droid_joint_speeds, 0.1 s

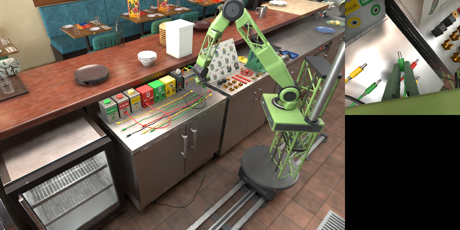R joints 10 37 127 -55 37 110, 628 -220 918, -20 -46 -87, -90 -26 34, 12. Torso joints 656. Base. Camera 756 1445 1913, 6 -79 -61, -100 -7 -1

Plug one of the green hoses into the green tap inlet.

[0.13, 0.00, 0.04, -0.57, -0.09, -0.32, 1.00, 0.000, 0.000, 0.000, 0.00]
